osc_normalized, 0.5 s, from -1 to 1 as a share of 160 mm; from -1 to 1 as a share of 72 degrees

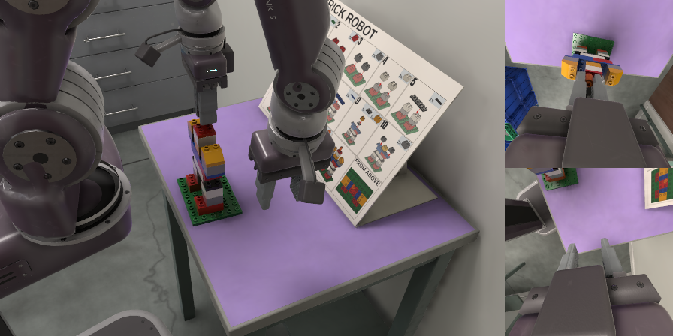R 319 -250 179, 6 20 -98, 96 -28 0, 41. L 328 -38 192, 0 0 -100, -27 -96 0, 14. Base. Camera 2 -605 649, 45 60 -67, 81 -59 2

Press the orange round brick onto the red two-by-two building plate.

[0.000, 0.000, 0.001, 0.000, 0.000, 0.000, 0.12, 0.015, -0.001, -0.020, 0.000, 0.000, 0.000, 0.99, 0.000, 0.000, 0.000]
